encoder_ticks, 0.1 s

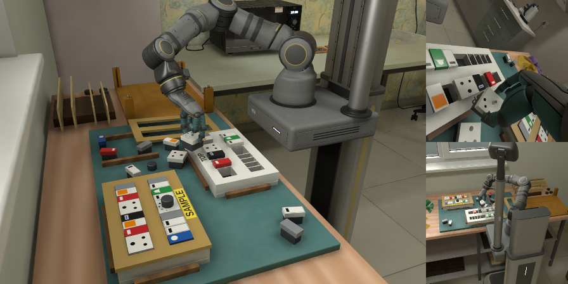R joints 39 65 76 91 -27 67 -82, 448 161 915, 1 0 -100, -42 91 -1, 24, tips 12 14 104, 14 64 105, 5 38 53. Torso joints 537. Base. Camera 681 949 1321, -30 -83 -46, -94 34 0
2494,2786,2907,3084,1740,2805,1119,24,12,14,104,14,64,105,5,38,53,537,0,0,2048

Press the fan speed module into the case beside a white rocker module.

2474,2798,2923,3089,1729,2884,1036,9,14,29,102,15,47,102,6,37,53,537,0,0,2048
